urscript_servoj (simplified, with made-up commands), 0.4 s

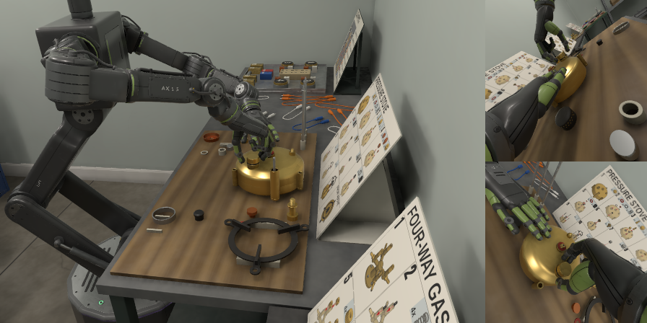R joints 111 70 -125 106 78 -39 24, 498 -330 108, -1 0 -100, 95 31 -1, 40, tips 15 19 124, 24 74 125, 6 74 125, -10 40 66, -21 39 59. L joints 58 9 -75 67 97 -34 -47, 512 -156 28, 9 -40 -91, -16 90 -41, 30, tips 55 -104 74, 27 -143 97, 4 -153 102, -18 -144 99, -40 -123 85. Torso joints 376. Base. Camera 492 -1297 601, -2 89 -46, 100 -1 -5
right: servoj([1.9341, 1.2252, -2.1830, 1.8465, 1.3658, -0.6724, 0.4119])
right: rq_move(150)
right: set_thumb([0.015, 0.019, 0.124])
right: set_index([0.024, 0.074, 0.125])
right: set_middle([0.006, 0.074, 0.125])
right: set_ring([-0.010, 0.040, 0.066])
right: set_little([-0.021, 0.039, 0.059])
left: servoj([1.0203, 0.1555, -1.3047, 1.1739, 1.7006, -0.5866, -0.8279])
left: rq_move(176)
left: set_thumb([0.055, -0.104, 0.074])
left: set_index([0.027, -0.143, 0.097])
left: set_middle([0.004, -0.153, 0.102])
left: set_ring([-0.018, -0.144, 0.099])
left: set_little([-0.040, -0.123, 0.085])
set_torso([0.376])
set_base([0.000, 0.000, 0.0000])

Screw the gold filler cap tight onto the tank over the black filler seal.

right: servoj([1.6479, 1.2072, -1.8375, 1.6004, 1.9675, -0.8211, -0.6405])
right: set_middle([0.006, 0.075, 0.125])
right: set_ring([-0.010, 0.040, 0.065])
left: servoj([1.0391, 0.1322, -1.3455, 1.1279, 1.6758, -0.6222, -0.7868])
left: rq_move(215)
left: set_index([0.027, -0.141, 0.099])
left: set_middle([0.003, -0.125, 0.124])
left: set_ring([-0.018, -0.147, 0.094])
set_torso([0.377])
set_base([0.000, 0.000, -0.0002])
